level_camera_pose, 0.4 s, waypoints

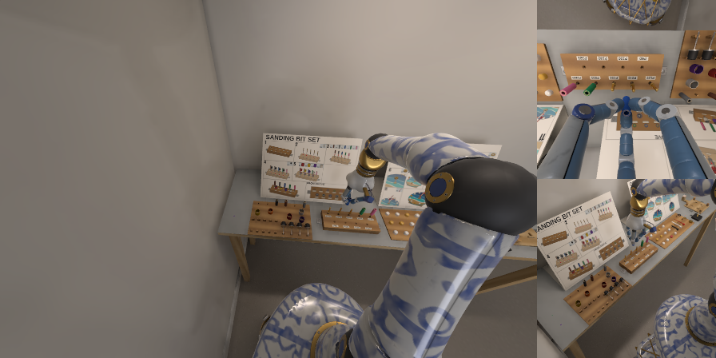R 317 561 426, -2 100 0, -82 -1 57, 8, tips 0 -12 146, 11 6 146, -10 6 146. Base. Camera 1541, 0 72 69, 100 0 0
R579640357498600500418499557008t500500500i500500500m500500500 B500500500

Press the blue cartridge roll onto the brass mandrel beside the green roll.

R587644355499600499418500558000t500506497i494494496m506498497
